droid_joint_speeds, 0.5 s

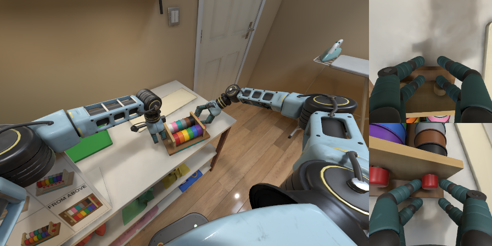R joints 82 70 -101 82 -42 54 157, 533 -309 820, 25 66 -71, 93 5 38, 26, tips 18 -21 131, 19 21 131, -19 22 131, -19 -21 131. L joints 94 -1 -104 69 -85 77 73, 498 -64 832, 7 0 -100, 100 6 7, 19, tips 19 18 131, 19 -17 131, -19 -17 131, -19 17 131. Torso joints 612. Base. Camera 126 -35 1311, 61 -28 -74, -41 -91 0

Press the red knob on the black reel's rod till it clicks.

[0.00, 0.00, 0.00, 0.00, 0.00, 0.00, 0.00, 0.96, 0.000, 0.014, -0.005, 0.000, -0.019, -0.006, 0.000, -0.019, -0.007, 0.000, 0.020, -0.006, 0.00, 0.00, 0.00, 0.00, 0.00, 0.00, 0.00, 0.84, 0.000, 0.000, 0.000, 0.000, 0.000, 0.000, 0.000, 0.000, 0.000, 0.000, 0.000, 0.000, 0.000, 0.000, 0.000, 0.000]
